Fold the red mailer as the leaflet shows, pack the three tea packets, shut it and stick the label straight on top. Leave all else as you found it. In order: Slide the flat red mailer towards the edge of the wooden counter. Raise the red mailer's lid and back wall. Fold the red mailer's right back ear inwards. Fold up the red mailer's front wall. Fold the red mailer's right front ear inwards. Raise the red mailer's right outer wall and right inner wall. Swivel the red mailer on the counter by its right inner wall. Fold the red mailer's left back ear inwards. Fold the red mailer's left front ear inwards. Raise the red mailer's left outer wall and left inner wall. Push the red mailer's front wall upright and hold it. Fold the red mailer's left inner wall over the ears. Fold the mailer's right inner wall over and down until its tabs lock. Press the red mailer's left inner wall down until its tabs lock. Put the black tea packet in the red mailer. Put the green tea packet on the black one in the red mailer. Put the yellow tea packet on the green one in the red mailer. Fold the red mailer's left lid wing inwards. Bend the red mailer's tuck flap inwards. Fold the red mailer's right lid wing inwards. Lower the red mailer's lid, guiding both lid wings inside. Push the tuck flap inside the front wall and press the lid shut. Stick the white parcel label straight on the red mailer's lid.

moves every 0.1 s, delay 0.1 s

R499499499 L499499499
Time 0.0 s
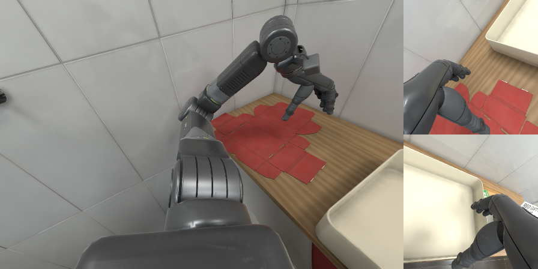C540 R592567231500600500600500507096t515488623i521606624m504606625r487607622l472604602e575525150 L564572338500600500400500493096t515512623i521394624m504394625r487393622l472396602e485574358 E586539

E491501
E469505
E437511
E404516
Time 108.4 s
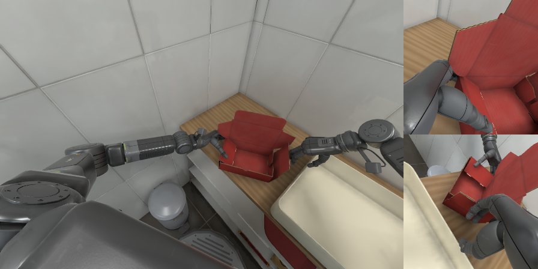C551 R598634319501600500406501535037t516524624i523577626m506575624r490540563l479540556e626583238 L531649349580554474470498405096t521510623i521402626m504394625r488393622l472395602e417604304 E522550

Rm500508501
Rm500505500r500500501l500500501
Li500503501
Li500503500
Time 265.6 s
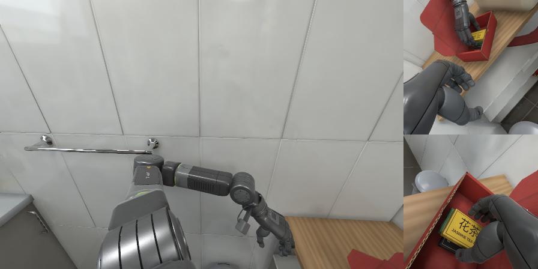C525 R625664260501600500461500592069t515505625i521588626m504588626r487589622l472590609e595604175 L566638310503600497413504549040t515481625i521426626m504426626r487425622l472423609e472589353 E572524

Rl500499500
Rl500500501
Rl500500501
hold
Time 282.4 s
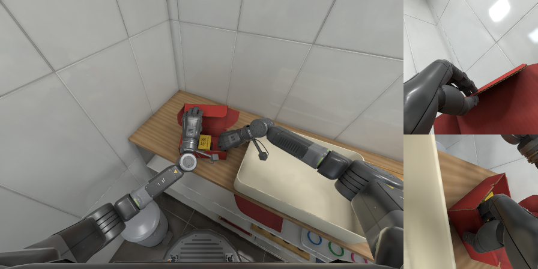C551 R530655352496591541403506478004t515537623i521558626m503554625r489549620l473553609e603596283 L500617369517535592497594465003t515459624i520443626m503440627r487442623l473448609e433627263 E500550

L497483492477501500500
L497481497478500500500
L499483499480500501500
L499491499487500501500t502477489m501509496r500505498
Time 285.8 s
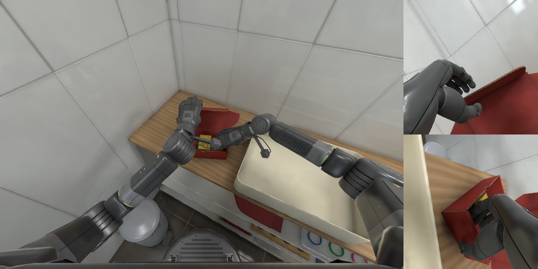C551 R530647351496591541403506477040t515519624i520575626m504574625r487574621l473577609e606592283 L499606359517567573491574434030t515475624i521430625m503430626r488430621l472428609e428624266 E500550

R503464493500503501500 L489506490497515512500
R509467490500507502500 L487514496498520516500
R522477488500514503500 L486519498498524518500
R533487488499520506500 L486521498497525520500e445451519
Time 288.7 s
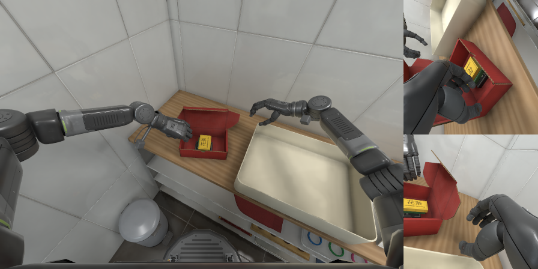C551 R563625370450586509433455559040t515519624i520575626m504574625r487574621l473577609e613590277 L478639353504591541403494522030t515475624i521430625m504430626r488430621l472428609e398566295 E500550

L501525503t500499500
L501523504t500497500
R499499499 L500522503t500493499i500503500m501502500
L500520503t500501500i500501500m501500500e509511503
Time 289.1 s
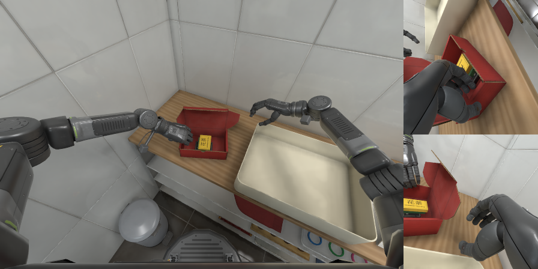C551 R563625370450586509433455559040t515519624i520575626m504574625r487574621l473577609e613590277 L478649355504591541403494523025t515472624i521432625m504432625r488432621l472430609e402573295 E500550

L500512502e507507503
hold
hold
hold
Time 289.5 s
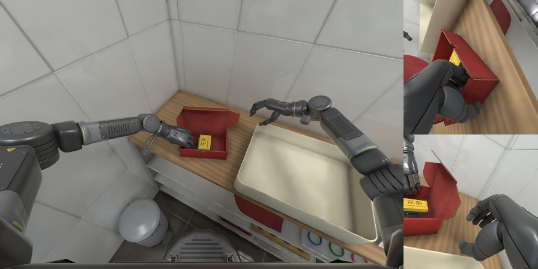C551 R563625370450586509433455559040t515519624i520575626m504574625r487574621l473577609e613590277 L479654356504591541403494523026t515474624i521433625m504432625r488432621l472430609e403574296 E500550

hold
hold
L499498498
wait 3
L500499499t500496500i500504500m500504500r500505500l500505500
L500499499500499500500
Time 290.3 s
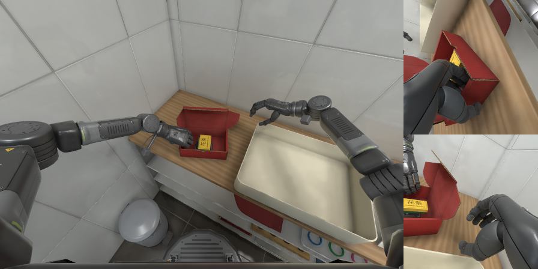C551 R563625370450586509433455559040t515519624i520575626m504574625r487574621l473577609e613590277 L478653356504591541403494523026t515474624i521433625m504432625r488432621l472430609e403574296 E500550

Li500504500m500504500r500505500l500505500
L500499499500499499500t500497500i500504500m499504500r500505500l500505500
Lt500497500i500504500m499504500r500505500l500505500
Li500504500m500504500r500505500l500505500
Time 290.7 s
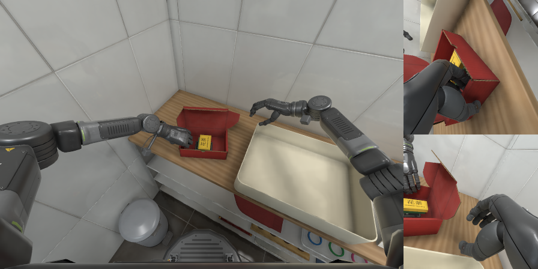C551 R563625370450586509433455559040t515519624i520575626m504574625r487574621l473577609e613590277 L479653356504591541403494522017t515470624i521438625m504437625r488438622l472436609e403574296 E500550

Lt500497500i500505500m500504500r500505500l500505500
L499499499500501501500t500497500i500505500m500504500r500505500l500505500
Lt500496500i500505500m500504500r500505500l500505500
Lt500501500i501500500m500505500r500505500l500505500
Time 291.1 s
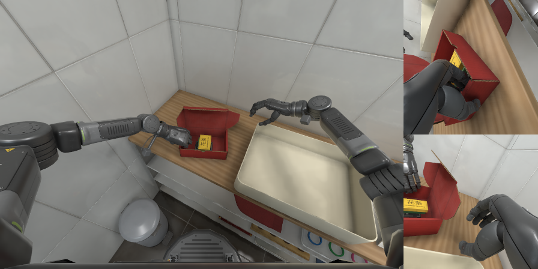C551 R563625370450586509433455559040t515519624i520575626m504574625r487574621l473577609e613590277 L479653356504591541403494522010t515467624i521443626m504442625r488444622l472442609e403574296 E500550

L499501500m500505500
L499504500i500500499m500505500
L499506500t500493498i499505498m500501499r500502500l500502500
L499505500t501481494i499511496m501503497
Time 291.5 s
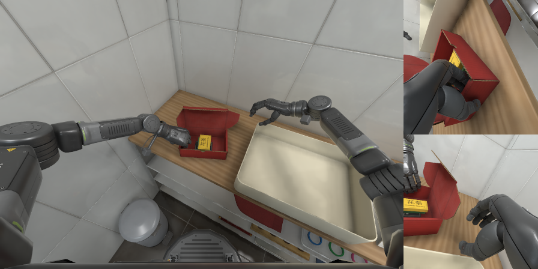C551 R563625370450586509433455559040t515519624i520575626m504574625r487574621l473577609e613590277 L479655356503591541403494523008t515468624i521443625m504447626r488449622l472447609e404575296 E500550

L499503500t503471489i499516494m501506496
Lt503470487i499516493m501507496r501505498
L500501499500501500500r501506497
Li499516493
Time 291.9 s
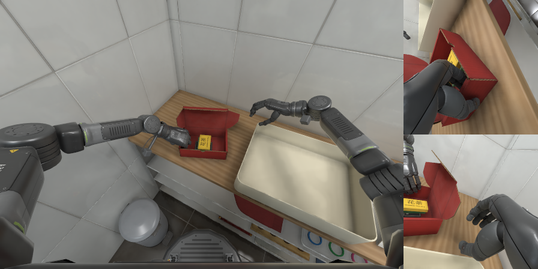C551 R563625370450586509433455559040t515519624i520575626m504574625r487574621l473577609e613590277 L479655356503591541403494522004t516464624i521445625m504447624r487449622l472448609e404576296 E500550

hold
R497499500 L500501499500499500500m500507497
R486504507500499499500 L500502499500496500500
R474509514499499498500e482500519 L501502499500492500500
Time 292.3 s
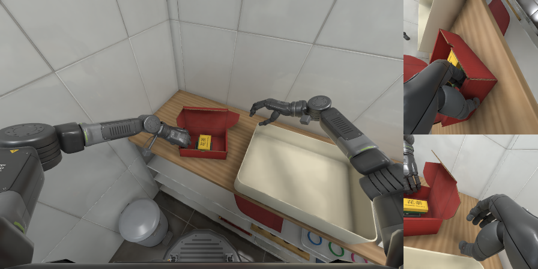C551 R563625370450586509433455559040t515519624i520575626m504574625r487574621l473577609e612590277 L478655356503591541403493523003t515464624i520445625m505447624r487450622l472448609e404576296 E500550

R471510511 L500503500500491500500
R476507501 L500503500500491500500
R484505486502501501500 L500503499500493500500
R488504475503501503500 L500504498500494499500
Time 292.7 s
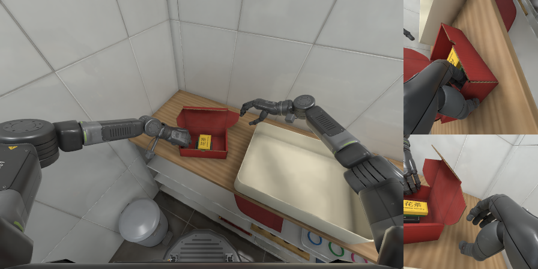C551 R552629373451587508432456558040t515519624i520574626m504574625r487574621l473577609e608592281 L479655357498591541401493511004t514465624i520446625m504447624r487448622l472448609e404572297 E500550

R490505470504502504500i501500500 Le502496502
R486506470504503505500 L499504499499498500500t505470487i500513495m500506497l501501500
R481506475505503506500
R476505481506503507500 L498503499500501500500
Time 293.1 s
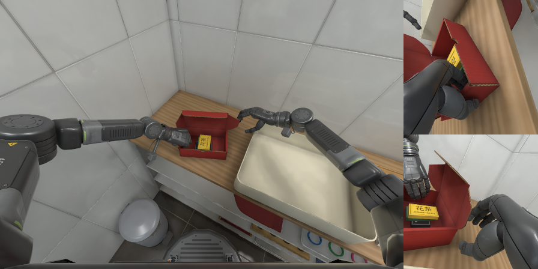C551 R547631363447584514436450558040t515519624i520574625m504574625r487574621l473577609e613597271 L479656357497591541400494507004t514466624i520448624m504447624r487448622l472448609e404571298 E500550

R471502491507503507500e494517488 L498504499500504500500
R469499500507503507500e487517497 L498504499499507500500
R470497510507503507500e480518504 L498503499499510500500t506470487i500512495m500505498r501508496l499501499
R474496518507503507500i501503500 L498503499499510499500l500500499
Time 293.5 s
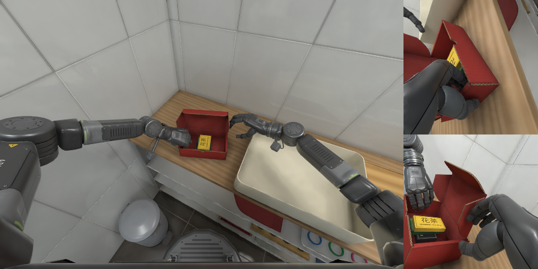C551 R535632360439575526446437555039t515519624i521572625m504574625r487574621l473577609e609605266 L479656357500591542401493515004t514466624i520447625m504447624r487449622l473449609e404574298 E500550

R477498523508502507500 L498504499500507499500
R480500523508501507500i501503500 L500504498i499513494m501503499r501504498l501500500
R487501515505500505500m500501501
R496500504501500501500i500502500m500502501 Lt502471487i498516493r501502500
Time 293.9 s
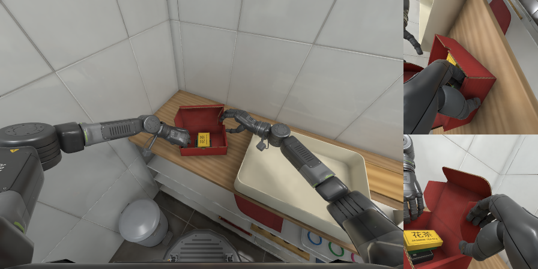C551 R527631369433565535455426550040t515519624i522575625m504573625r487574621l473577609e597613270 L479655357504591542403494523003t517465624i521445625m504448624r487453620l473449608e404575297 E500550

R507498490496499496500i499500500
R515497479493499493500i499499500
R524497478492498492500 Li501517492r500502499
R528498481492497492500
